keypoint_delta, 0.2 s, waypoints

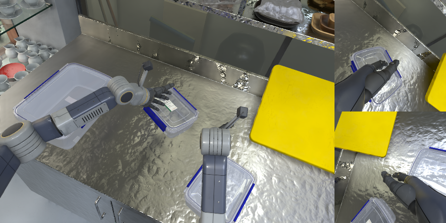R 200 635 491, -25 44 86, 73 68 -13, 31, tips 69 88 86, 32 130 110, 6 138 115, -21 130 110, -45 110 96. L 87 660 597, 89 44 -12, 13 -49 -86, 31, tips 69 -88 87, 32 -130 109, 6 -138 115, -21 -131 110, -46 -110 96. Camera 843, 7 76 65, 100 -9 0

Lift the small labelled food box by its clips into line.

R397508602533518506542505498t500500500i500500500m500500500r500500500l500500500 L446515588495523512498497532t500500500i500500500m500500500r500500500l500500500
